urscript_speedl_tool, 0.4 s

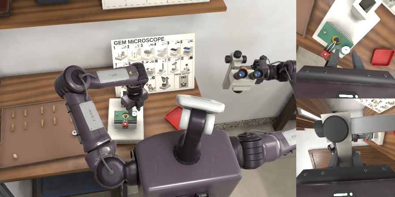R 416 1058 928, -100 0 -2, 0 100 0, 30. L -7 1242 842, 0 100 0, 79 0 61, 34. Base. Camera 1404, 4 81 59, 100 -4 0

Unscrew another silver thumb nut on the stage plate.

speedl(in_tool([0.000, 0.000, 0.000, 0.00, 0.00, 0.00]), a=5) # right
rq_move(255) # right
speedl(in_tool([0.000, 0.001, 0.055, 0.00, 0.00, 0.04]), a=5) # left
rq_move(176) # left
set_base([0.000, 0.000, 0.000])
